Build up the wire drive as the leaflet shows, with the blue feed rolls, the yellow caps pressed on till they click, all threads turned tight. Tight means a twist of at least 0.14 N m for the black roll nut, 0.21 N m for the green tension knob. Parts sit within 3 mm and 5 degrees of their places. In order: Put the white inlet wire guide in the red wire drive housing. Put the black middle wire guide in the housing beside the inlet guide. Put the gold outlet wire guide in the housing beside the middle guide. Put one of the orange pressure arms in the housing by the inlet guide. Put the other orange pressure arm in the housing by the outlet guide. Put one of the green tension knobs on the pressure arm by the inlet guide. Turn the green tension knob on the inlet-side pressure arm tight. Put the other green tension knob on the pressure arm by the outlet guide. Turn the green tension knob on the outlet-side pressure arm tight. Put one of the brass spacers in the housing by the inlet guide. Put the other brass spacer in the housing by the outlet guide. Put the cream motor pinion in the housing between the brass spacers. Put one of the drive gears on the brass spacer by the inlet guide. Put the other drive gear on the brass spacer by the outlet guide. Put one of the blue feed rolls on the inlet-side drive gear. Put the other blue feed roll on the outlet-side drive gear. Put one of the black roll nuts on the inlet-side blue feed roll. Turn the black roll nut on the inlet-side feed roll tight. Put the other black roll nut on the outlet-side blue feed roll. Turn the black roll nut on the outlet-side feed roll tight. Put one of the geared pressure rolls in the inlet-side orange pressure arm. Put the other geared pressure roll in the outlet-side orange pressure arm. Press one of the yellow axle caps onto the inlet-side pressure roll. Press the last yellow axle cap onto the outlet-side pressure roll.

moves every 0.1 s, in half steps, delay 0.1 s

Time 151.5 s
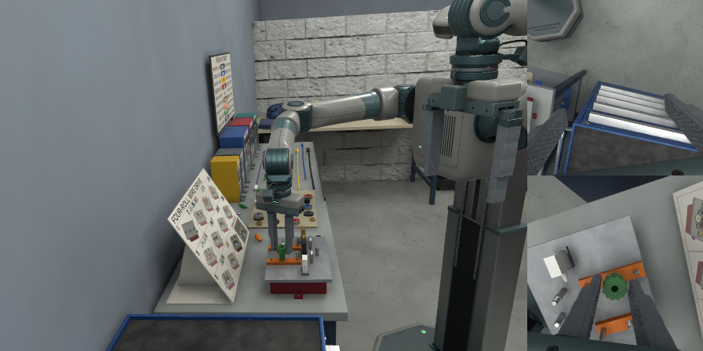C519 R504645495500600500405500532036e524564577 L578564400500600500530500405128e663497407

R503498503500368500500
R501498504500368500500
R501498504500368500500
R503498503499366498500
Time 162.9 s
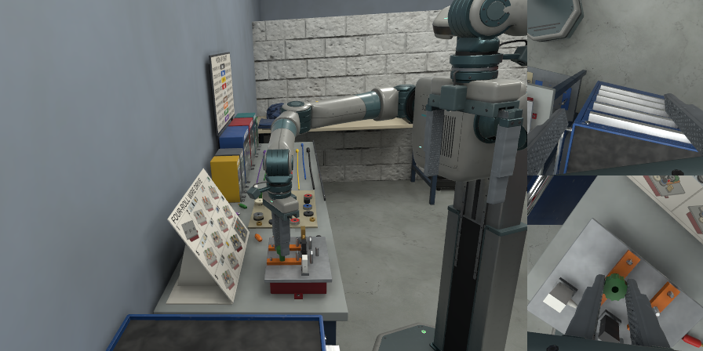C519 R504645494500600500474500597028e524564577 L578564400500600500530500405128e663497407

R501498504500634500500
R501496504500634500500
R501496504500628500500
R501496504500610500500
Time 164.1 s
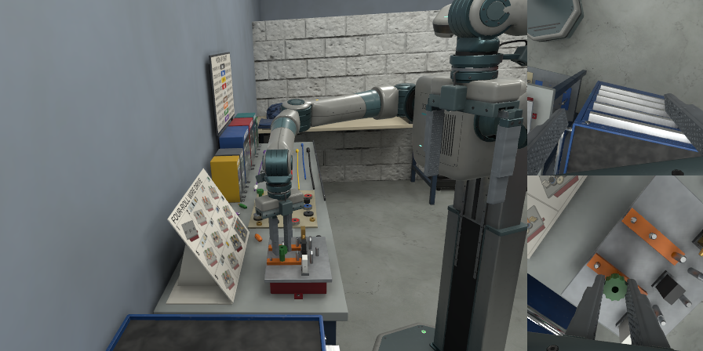C519 R504645494500600500590500544028e524562576 L578564400500600500530500405128e663497406

hold
hold
hold
hold
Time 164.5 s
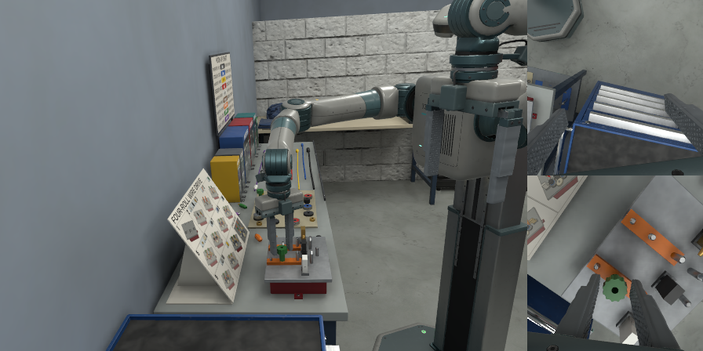C519 R504645495500600500590500544040e524562576 L578564400500600500530500405128e663497406

hold
hold
hold
R503476503
R502452509
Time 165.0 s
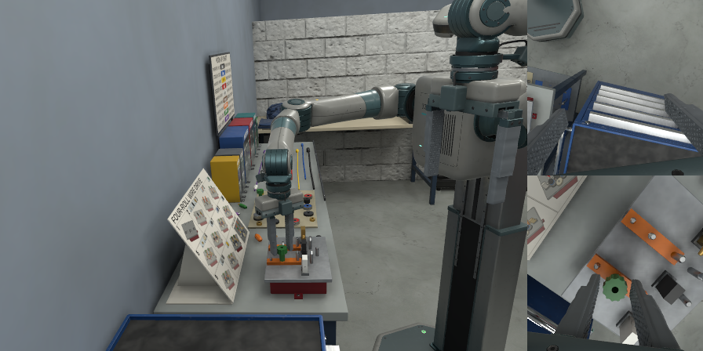C519 R504645495500600500590499544040e524562576 L578564400500600500530500405128e663497406

R499432535498502501500
R494432570498506501500
R488454613500508500500
R486482641500510500500
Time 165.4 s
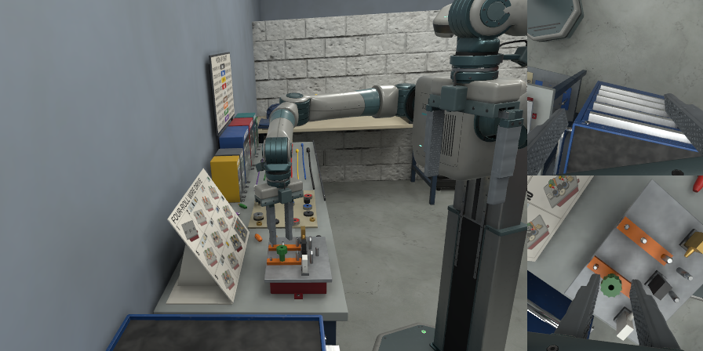C519 R504635501499600500591501542040e522555587 L578564400500600500530500405128e663497406

R485504658502512499500
R484512663502512499503
R485514665500514497500
R487514664500514497500
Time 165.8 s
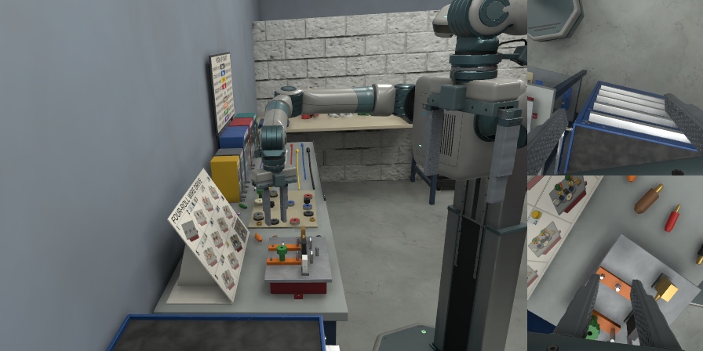C519 R501635527499600500593501536043e520554613 L578564401500600500530500405128e663497406

R487514664502514499500e519506642
R486514662502514499500e526502635
R484514663502514499500e534500632
R484512663500514500500
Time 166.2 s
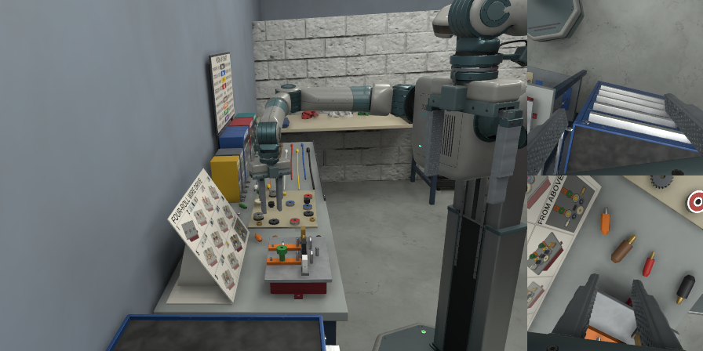C519 R498638554500600500596500528043e524555638 L578564400500600500530500405128e663497406

R484514663500514500500
R484512663500514500500
R484514660502514499500
R484514660502514499500
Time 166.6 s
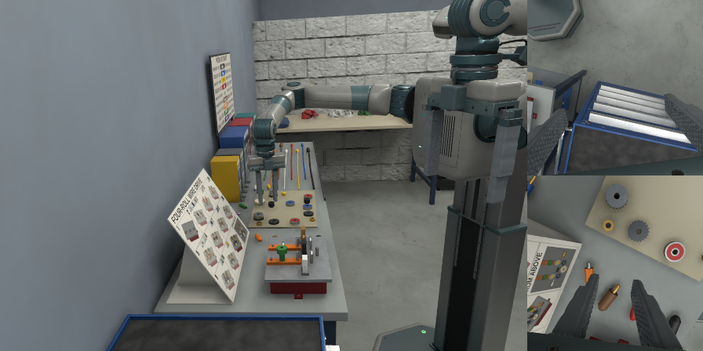C519 R495640582500600499598501520043e533556660 L578564400500600500530500405128e663497406

R484514660502514499500e564508600
R484514663500514500500e566504593 Le494492500
R484512663501514502500
R486514662501514502500
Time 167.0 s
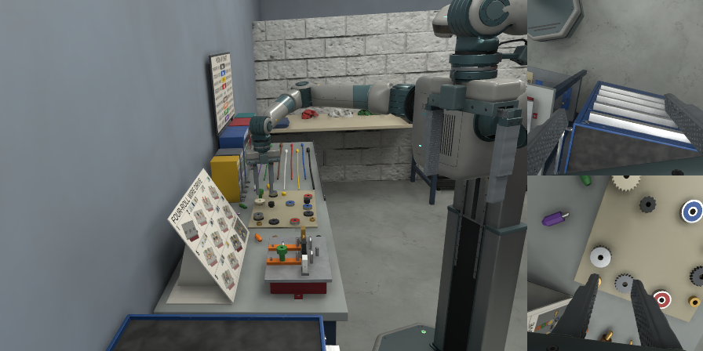C519 R492643609500600499599500512043e545558677 L578564401500600500530500405128e663497406

R484514660503514500500
R483516659502512499500
R487522651500510500500
R489528638501508502500
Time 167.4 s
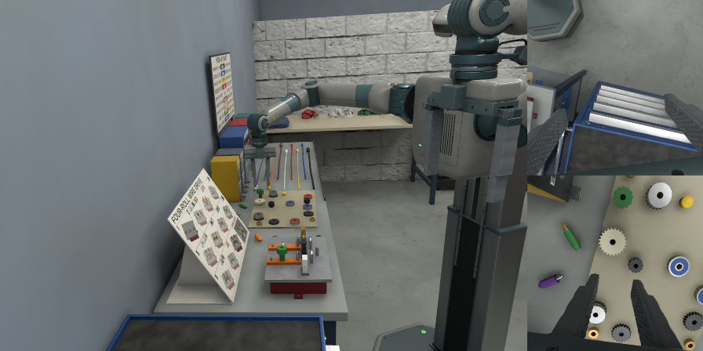C519 R489646637500600500600500504043e556560688 L578564401500600500530500405128e663497406

R491534616
R491534592
R495530565
R497522542
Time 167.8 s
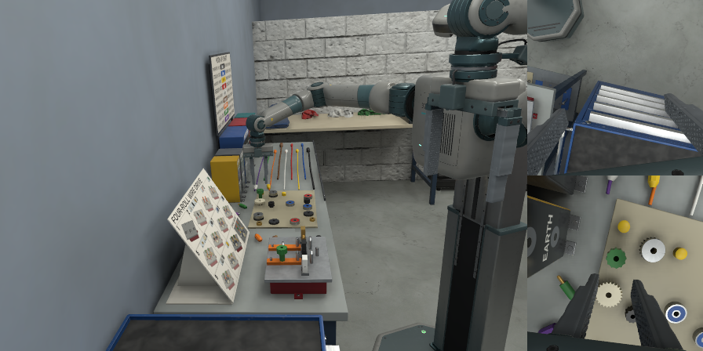C519 R487652656500600500600500501043e561562693 L578563401500600500530500405128e663497406

R498512523
hold
R503498503500500500500
hold
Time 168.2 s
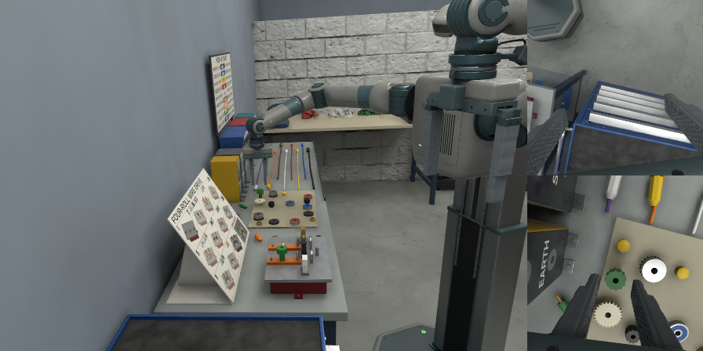C519 R486654660500600500600500501043e562563693 L578564401500600500530500405128e663497406

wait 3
R502498499
R502498496
hold
hold
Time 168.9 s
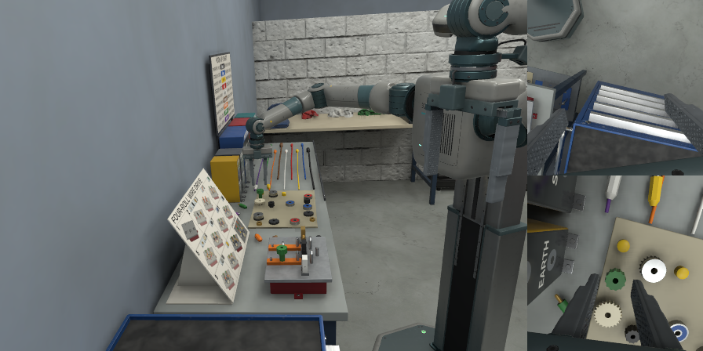C519 R486654660500600500600500501043e561563693 L578564401500600500530500405128e663497406

R503498497
hold
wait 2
R503512497
R503526497
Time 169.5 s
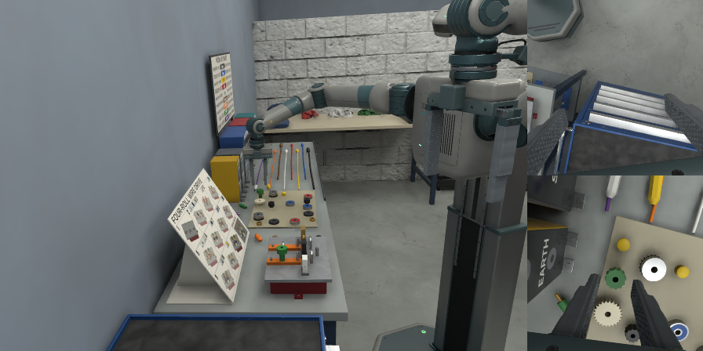C519 R487655659500600500600500501043e561563693 L578564401500600500530500405128e663497406

R503540497e485506489
R502542499
R503534500
R503524500
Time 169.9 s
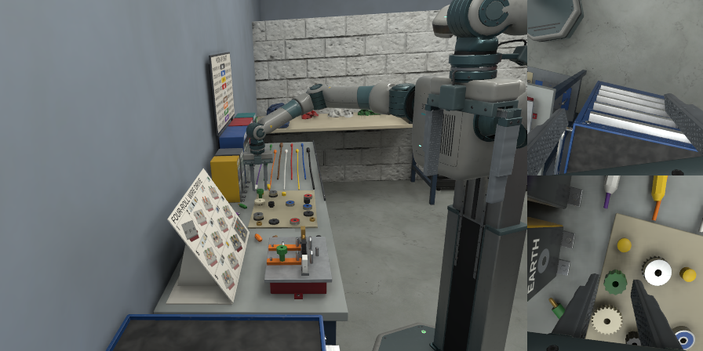C519 R487662659500600500600500501043e560564691 L578564401500600500530500405128e663497407

R503514500
hold
hold
hold
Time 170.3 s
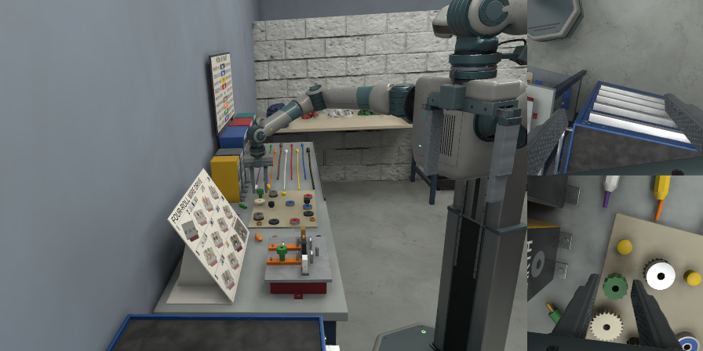C519 R487664659500600500600500501043e559565691 L578564401500600500530500405128e663497407

hold
R503498500500500500460
R503498500500500500460
R503498500500500500471
hold
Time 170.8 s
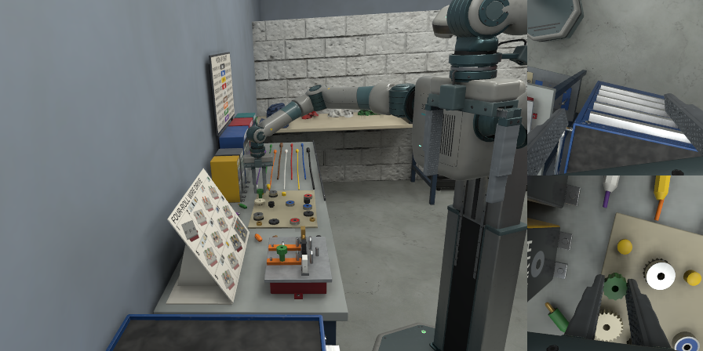C519 R487664659500600500600500501029e559565691 L578564401500600500530500405128e663497407

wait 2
R503474500
R503448500
R503410497
R503386492500498500500
R505386469500488500500
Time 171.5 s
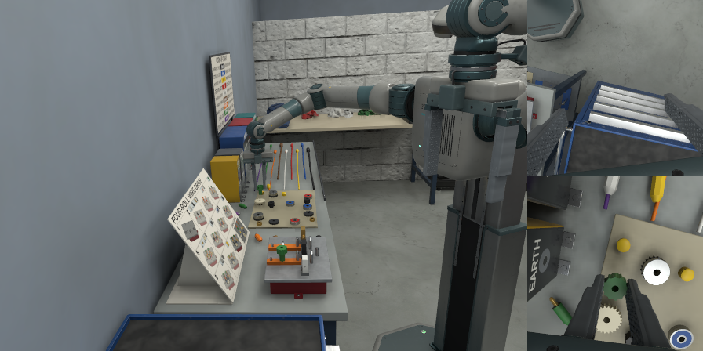C519 R487654659500600500600500501029e562561693 L578564401500600500530500405128e663497407

R508404448500476500500
R511438433502458499500
R511464430502442499500
R511484433500430500500e473488478 Le496500501
